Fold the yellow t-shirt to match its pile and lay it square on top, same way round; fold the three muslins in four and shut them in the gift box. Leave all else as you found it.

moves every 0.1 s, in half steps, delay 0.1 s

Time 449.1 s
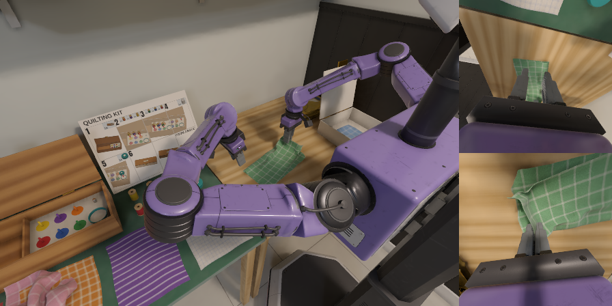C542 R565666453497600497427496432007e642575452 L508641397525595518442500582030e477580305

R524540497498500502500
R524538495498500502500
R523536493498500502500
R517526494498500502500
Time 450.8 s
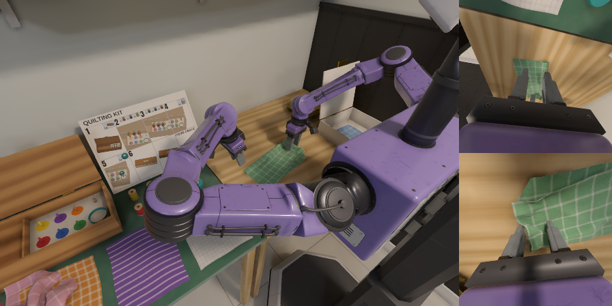C542 R571673453495600495427493432044e647578454 L508641397525595518442500582030e477580305

hold
hold
R500496500
hold
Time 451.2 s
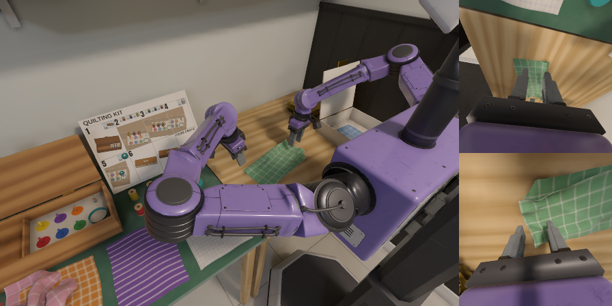C542 R573669454495600495427492432044e651576453 L508641397525595518442500582030e477581305

hold
R524506495504500498486
R547516491508500495500
R559526488507500493500
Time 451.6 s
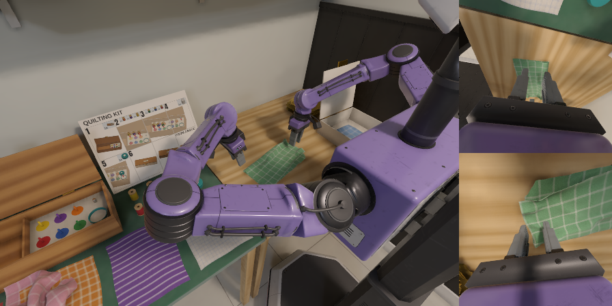C542 R575670453496600496427494432030e652575453 L507641397525595518442500582030e477581305

R555532488505500493500
R537536490e512512503
R519538494e503520506
R506532497
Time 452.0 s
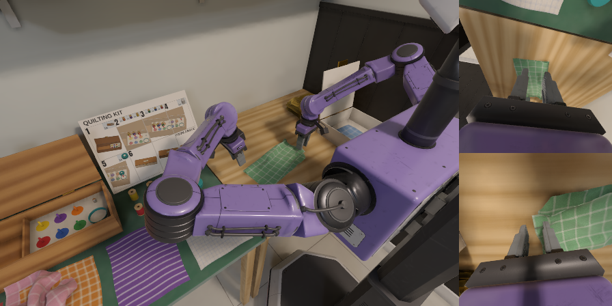C542 R582674452498600498427498432030e655575453 L508641397525595518442500582030e477581305

R500524500
hold
R500506500502500500500
hold
